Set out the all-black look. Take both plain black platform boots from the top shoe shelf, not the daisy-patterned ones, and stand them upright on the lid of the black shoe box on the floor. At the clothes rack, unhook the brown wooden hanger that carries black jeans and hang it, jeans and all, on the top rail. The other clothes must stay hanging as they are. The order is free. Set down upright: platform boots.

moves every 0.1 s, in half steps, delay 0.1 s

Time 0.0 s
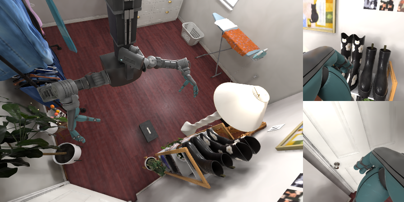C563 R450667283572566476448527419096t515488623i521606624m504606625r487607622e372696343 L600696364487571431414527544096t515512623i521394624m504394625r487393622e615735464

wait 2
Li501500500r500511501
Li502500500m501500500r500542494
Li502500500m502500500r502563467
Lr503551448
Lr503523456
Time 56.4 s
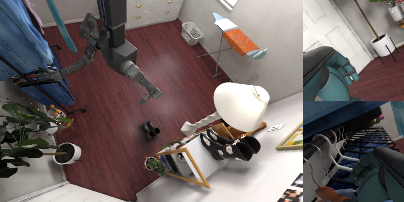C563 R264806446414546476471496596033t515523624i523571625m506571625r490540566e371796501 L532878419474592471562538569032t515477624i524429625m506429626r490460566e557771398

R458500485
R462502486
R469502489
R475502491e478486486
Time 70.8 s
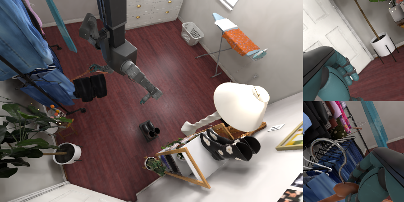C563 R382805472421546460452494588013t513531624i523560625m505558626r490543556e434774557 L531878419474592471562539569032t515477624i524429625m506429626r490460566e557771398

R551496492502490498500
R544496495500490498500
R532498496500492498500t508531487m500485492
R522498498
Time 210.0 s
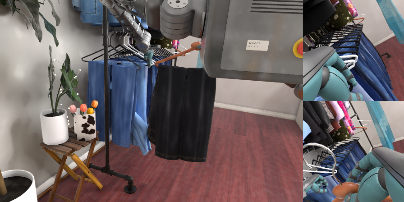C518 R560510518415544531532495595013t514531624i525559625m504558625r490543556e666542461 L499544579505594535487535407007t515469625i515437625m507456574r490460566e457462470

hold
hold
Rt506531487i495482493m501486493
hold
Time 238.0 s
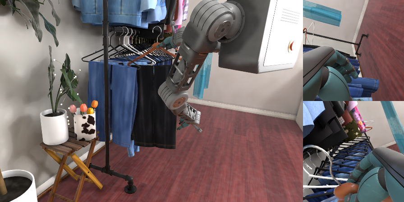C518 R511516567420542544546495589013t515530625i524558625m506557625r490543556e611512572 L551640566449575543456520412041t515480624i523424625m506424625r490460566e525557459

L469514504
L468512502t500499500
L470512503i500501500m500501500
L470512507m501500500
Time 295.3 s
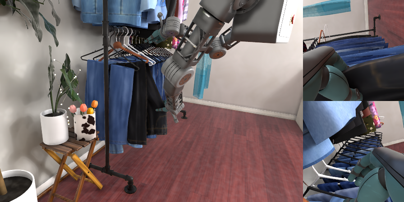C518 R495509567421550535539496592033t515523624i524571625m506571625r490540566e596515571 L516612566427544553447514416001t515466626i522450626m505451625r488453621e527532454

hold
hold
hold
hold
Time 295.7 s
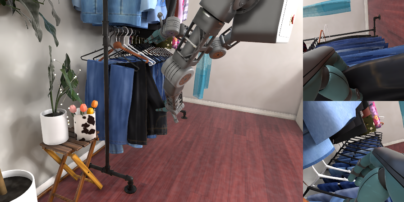C518 R495509567421550535539496592033t515523624i524571625m506571625r490540566e596515571 L516612566427544553447514416001t515466626i522450626m505451625r488453621e527532454

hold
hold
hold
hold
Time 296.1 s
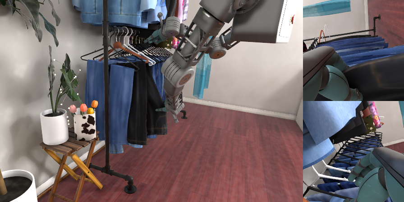C518 R495509567421550535539496592033t515523624i524571625m506571625r490540566e596515571 L516612566427544553447514416001t515466626i522450626m505451625r488453621e527532454

R489502503500502500500e493510484
R475506506e486516470 L503502499
R460510508499504497500 L501504498
R450512512498506496500 L501506498
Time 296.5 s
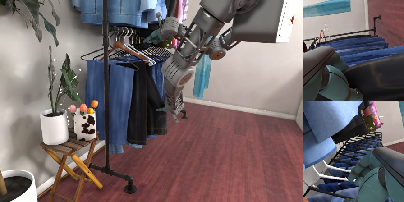C518 R492509568421550536539496592033t515523624i524571625m506571625r490540566e595516568 L516612567427544553447514416001t515466626i522450626m505451625r488453621e527532454

R445512513498506496500 L500504500
R445512513498506496500 L500504500
R445512513499506497500 L502506497
R447512514498506499500 L504506498
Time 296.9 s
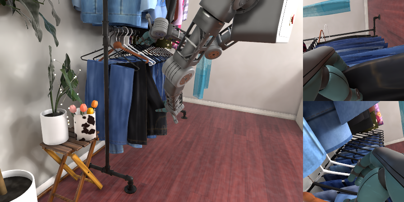C518 R481512570425553539543496590033t515523624i524571625m506571625r490540566e586514562 L516613566427544553447514416001t515466626i522450626m505451625r488453621e528532455

R451512514498504499500 L503506499
R457510516498502499500e468474487 L503506499
R461508518e472468496 L501506498
R463506517e473462502 L503506499
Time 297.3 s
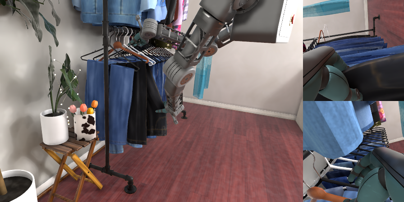C518 R470515573426554541546496588033t515523624i524571625m506571625r490540566e578509557 L516614566427544553447514416001t515466626i522450626m505451625r488453621e529532455

R465508518e475462503 L503506499
R468508520e475462503 L504506498
R474506515e479470499
R482502510e483478497 L504504498
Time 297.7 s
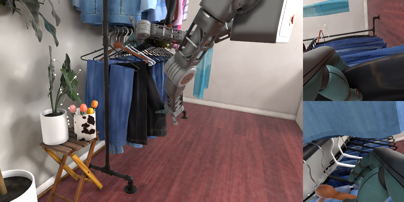C518 R462516578427554541547496588033t515523624i524571625m506571625r490540566e573501558 L516615566427544553447514416001t515466626i522450626m505451625r488453621e530532456

R491502506
hold
hold
hold
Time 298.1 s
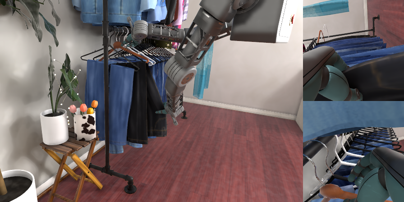C518 R460517579426554541546496589033t515523624i524571625m506571625r490540566e571499557 L516615566427544553447514416001t515466626i522450626m505451625r488453621e530532457

hold
hold
hold
hold
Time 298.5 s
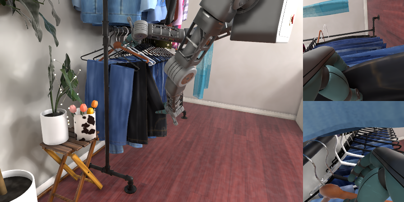C518 R460517579426554541546496589033t515523624i524571625m506571625r490540566e571499557 L516615566427544553447514416001t515466626i522449626m505451625r488453621e530532457

hold
R492502502499500497500
R483504508498502496500e483478489
R470504514498502496500e473462483
R465506518498500496500e469456478
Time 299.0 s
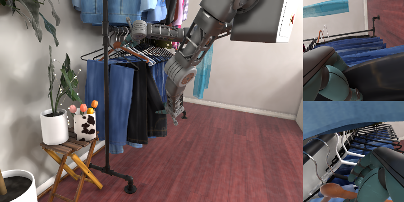C518 R458517580427556541547496588033t515523624i524571625m506571625r490540566e569497556 L516616566427544553447514416001t515466626i522449626m505451625r488453621e530532457

R469504516e471462475
R476504516e476472474
R481504512e480476476
R483502508e483478475
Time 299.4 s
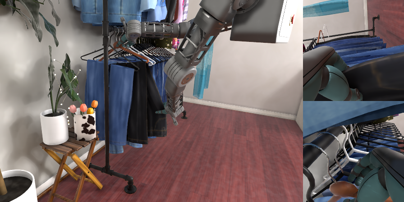C518 R451518583428557540547496588033t515523624i524571625m506571625r490540566e563489551 L516616566427544553447514416001t515466626i522450626m505451625r488453621e530532457

R487500506e487482480
R492500505e490486486
hold
hold
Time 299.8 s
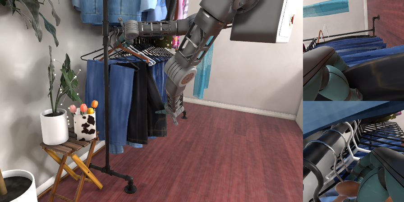C518 R448519585428557540547496588033t515523624i524571625m506571625r490540566e560485546 L516616566427544553447514416001t515466626i522449626m505451625r488453621e530532457

hold
Rt500504500i500495500m500496500
hold
Ri500495500m500496500
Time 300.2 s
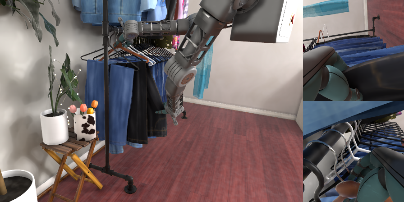C518 R448519585428557540547497588030t515524624i524568625m506569625r490540566e560485546 L516616566427544553447514416001t515466626i522449626m505451625r488453621e530532457

Rt500503500i500495500m500496500
Rt500503500i500495500m500496500
Ri500495500m500496500
Rt500503501i500501500m500496501
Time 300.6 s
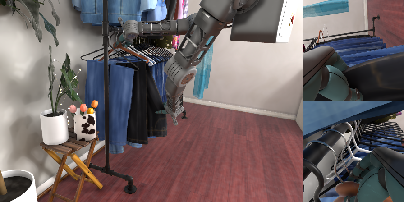C518 R448519585428557540547496588021t515528624i524563626m506564625r490540566e560485546 L516615566427544553447514416001t515466626i522449626m505451625r488453621e530532457

Rt500503500m500496500
Rt500504500m500495500
Rt500502499i500498499m500499499
Rt500503499i500497499m500498499r500500499
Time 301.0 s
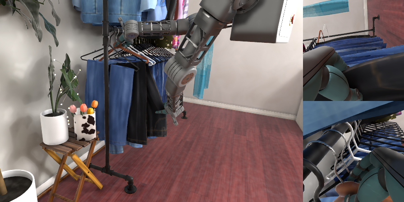C518 R448519585428557540547497588018t515530625i524564626m506561626r490540566e560485546 L516615566427544553447514416001t515466626i522449626m505451625r488453621e530532457

Rr500501498
hold
Rr500500498
hold
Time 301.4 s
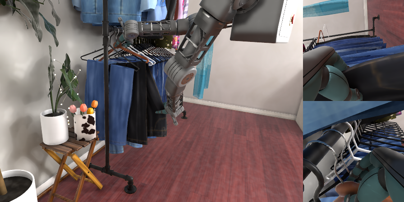C518 R448519585428557540547497588017t515530624i524563625m506562625r490541564e560485546 L516615566427544553447514416001t515466626i522449626m505451625r488453621e530532457

hold
hold
hold
hold
hold
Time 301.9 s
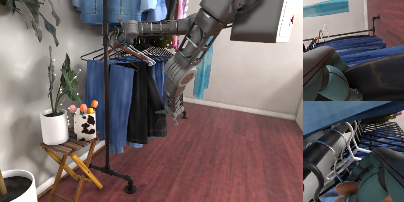C518 R448519585428557540547497588017t515530624i524563625m506562625r490540563e560485546 L516616566427544553447514416001t515466626i522449626m505451625r488453621e530532457

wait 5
Rt500505499i499497500m500497499
Rt501511497i499494499m500494498r500501499
R503496499t502519494i498490497m499490496r500501498 L501496498
R503492499t502522492i498489496m499489495r500500497 L502488497
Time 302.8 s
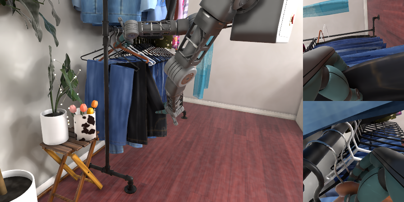C518 R448519585428557540547497588016t515531624i524563625m507561625r490541562e560485546 L516616566427544553447514416001t515466626i522449626m505451625r488453621e530532457

R503484499t503523492i498489496m499489495r500500497e500490512 L504480498
R502476497t504525490i498488496m500488494e501482517 L504474498503500499500
R504468498t505528488i498486495m500486493r500501497 L500472500
R504468500t505529488 L500470500
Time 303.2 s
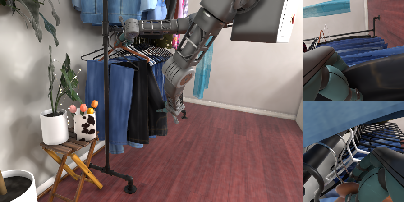C518 R449517584429558540547497588014t514532624i523562625m506560625r490541559e561483549 L517612565428544553447514416001t515466626i522450626m505451625r488453621e527533453

R508466498502498501500e508484533 L503470499
R511466493r500501499 L505472496
R516470493502498501500 L508476495
R520476491 L509482494
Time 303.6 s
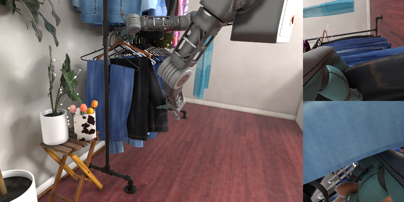C518 R451510583428557540546496589014t514532624i523561625m507560625r490542557e563481555 L518606565428544553447515416001t515466626i522449626m505451625r488453621e523533448

R526484488501498503500 L510496495
R530492486501498503500 L510510495
R535500486501498503500 L509516496
R537504486502498504500 L506520499
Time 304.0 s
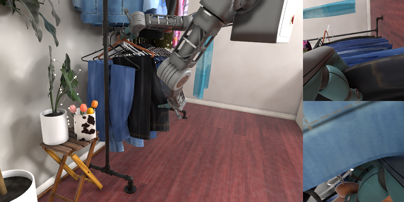C518 R456507581427556539545496589014t514532624i523561625m507560625r490543556e567482563 L520605563427544553447515416001t515466626i522449626m505451625r488453621e523533446

R542510486502498504500 L504526498
R547514485502498504500 L506530499
R550516484502498504500 L507532500
R550518484502498504500 L508532498
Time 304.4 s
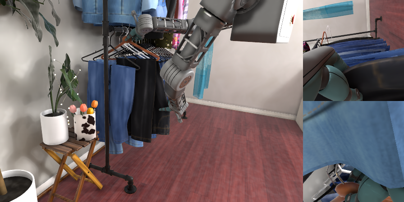C518 R465509578425553539543496590014t514532624i523561625m507560625r490543556e574486570 L521610563428544553447515416001t515466626i522449626m505451625r488453621e526534448

R550516484502498504500 L509530496
R552514481e534528521 L512528496498500499500
R556508478503498502500t506529488m498485493e538544514 L515520495
R560504479502498504500e544556509 L518514494
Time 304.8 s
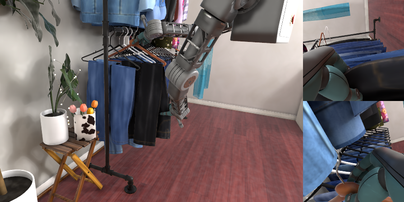C518 R476513574423551538542496591014t514532624i523561625m507560625r490543556e581492576 L524617562428544553447515416001t515466626i522449626m505451625r488453621e531535452

R563502478e546558505 L518510494
R564500476501500503500e545556500 L519506496
R564500476503500502500e548558495 L518504497
R564500476503500502500e549556490 L518504494
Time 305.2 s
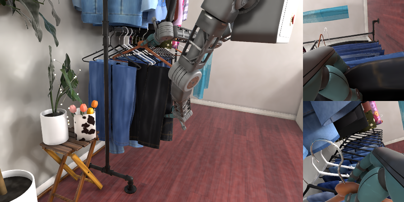C518 R490514569421548538541496591014t515532624i523561625m505560625r490543556e591504577 L528619560428544553447515416001t515466626i522449626m505451625r488453621e534536452

R564500476502498504500e551556487 L518506494
R563500478e550554484 L518506494
R563500478503500502500e550552480 L519504496
R564500476503500502500e551550475 L522502495
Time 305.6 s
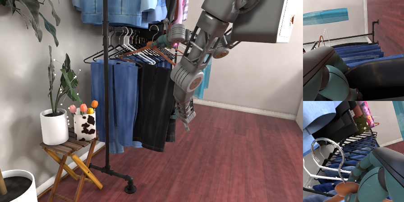C518 R504515564420546538541496591014t515532624i523561625m505560626r490543556e602516574 L532621559428544553447515416001t515466626i522449626m505451625r488453621e536537452

R564500476e553550472 L532502490
R564500474e553548467 L544500483
R564498474500500500500e554544463 L552498481
R565498472e556542459 L555498480
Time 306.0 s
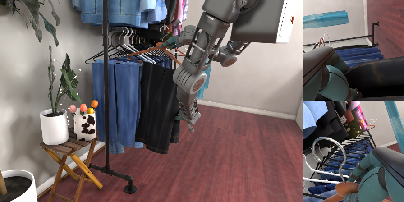C518 R517515559419544538540495591014t515532624i523561625m505560626r490543556e613526568 L539621557428544553447515416001t515466626i522449626m505451625r488453621e539538450

R565498472e555540457 L557496481
R564496474e557538453 L556496478
R564498474500500500500e561534451 L556496478
R562498473e563530448 L556498478
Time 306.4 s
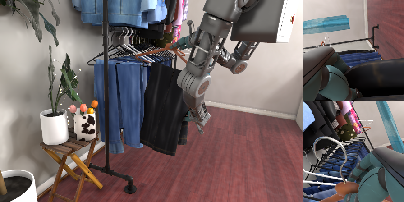C518 R531515554419544538540495591014t515532624i523561625m505560626r490543556e626535559 L551620552428544553447515416001t515466626i522449626m505451625r488453621e543540446

R557498477e558524452 L554498482
R550498480e553518457 L546496486
R541498483e548512461 L535496489
R535498486t504529488m500486492e543510461 L528498489
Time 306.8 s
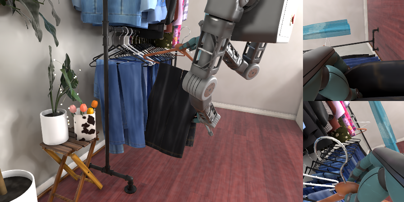C518 R544515549419544538540495591014t515532624i523561625m505560626r490543556e638540549 L562620548428544553447515416001t515466626i522449626m505451625r488453621e548542443

R526498488e535508467 L522498490
R518498490e525506475 L518500494
R508496495e511502486
Re503502495
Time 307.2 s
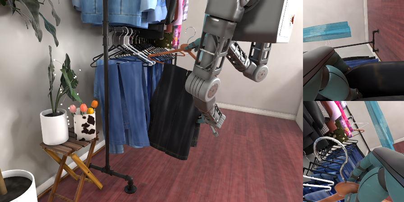C518 R549515546419544538540495591014t515532624i523561625m506560626r490543556e646541542 L567620546428544553447515416001t515466626i522449626m505451625r488453621e550542442

L499498502
hold
R503498499
hold
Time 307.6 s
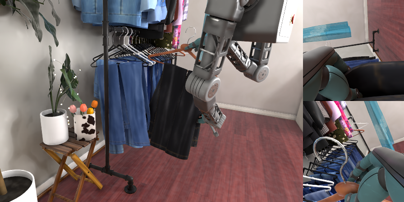C518 R549515546419544538541495591014t515532624i523561625m506560626r490543556e646541541 L567620546428544553447515416001t515466626i522449626m505451625r488453621e550542442

hold
hold
L499500502
hold
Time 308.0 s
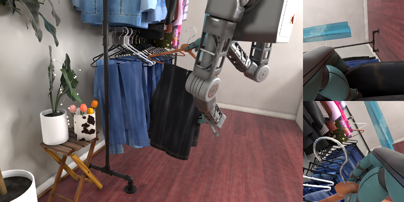C518 R550515546419544538541495591014t515532624i523561625m506560626r490543556e647541542 L567620546428544553447515416001t515466626i522449626m505451625r488453621e550542442

hold
hold
hold
hold
